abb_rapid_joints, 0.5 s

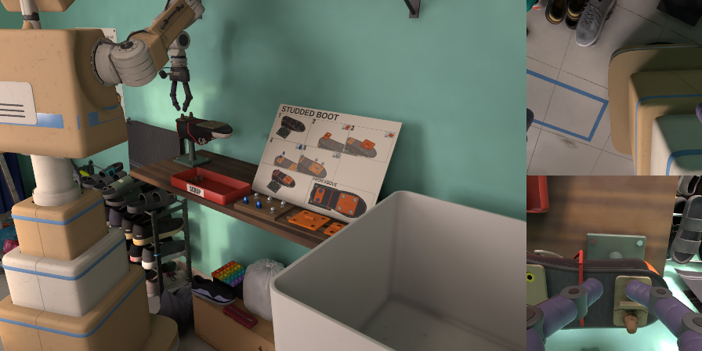R joints 123 9 -125 75 -69 37 88, 464 -187 975, -1 0 -100, 43 90 0, 17, tips 0 -17 146, 0 17 147. L joints 3 16 -35 120 34 -115 94, 272 219 727, 0 0 -100, 0 -100 0, 126, tips 0 75 146, 0 -74 147. Torso joints 460. Base. Camera -911 -860 1269, 91 24 -35, 26 -97 0
T_ROB_R: MoveAbsJ [122.6,9.4,-125.0,75.3,-69.5,37.3,88.4], vmax, fine, tool0;
T_ROB_R: g_MoveTo 17.4;
T_ROB_R: Set_thumb [0.0,-17.3,145.7];
T_ROB_R: Set_index [0.0,16.7,146.6];
T_ROB_L: MoveAbsJ [2.6,16.3,-34.9,119.9,34.0,-115.0,94.4], vmax, fine, tool0;
T_ROB_L: g_MoveTo 126.1;
T_ROB_L: Set_thumb [0.0,74.6,146.0];
T_ROB_L: Set_index [0.0,-74.1,146.5];
Set_torso [460.0];
Set_base [0.0,0.0,0.0];

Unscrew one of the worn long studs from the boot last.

T_ROB_R: MoveAbsJ [116.4,4.1,-127.9,65.1,-66.9,36.9,85.7], vmax, fine, tool0;
T_ROB_R: g_MoveTo 17.5;
T_ROB_R: Set_index [0.0,16.8,146.6];
T_ROB_L: MoveAbsJ [2.6,16.3,-34.9,120.0,34.1,-115.0,94.4], vmax, fine, tool0;
